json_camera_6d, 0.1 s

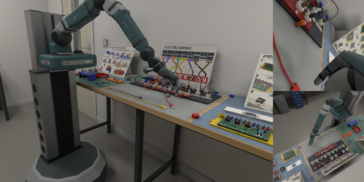R 175 18 817, 6 97 -22, 98 -2 19, 12, tips 15 27 125, 15 66 125, 6 44 74. Base. Camera 297, 3 -96 -27
{"arm": {"position": [0.175, 0.018, 0.817], "rotation": [-0.180, 0.225, 0.958, 0.982, -0.022, 0.190], "gripper": 0.012, "thumb": [0.015, 0.027, 0.125], "index": [0.015, 0.066, 0.125], "middle": [0.006, 0.044, 0.074]}, "base": [0.000, 0.000, 0.000]}

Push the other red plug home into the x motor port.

{"arm": {"position": [0.175, 0.025, 0.819], "rotation": [-0.180, 0.225, 0.958, 0.982, -0.022, 0.190], "gripper": 0.012, "thumb": [0.015, 0.027, 0.125], "index": [0.015, 0.066, 0.125], "middle": [0.006, 0.043, 0.074]}, "base": [0.000, 0.000, 0.000]}
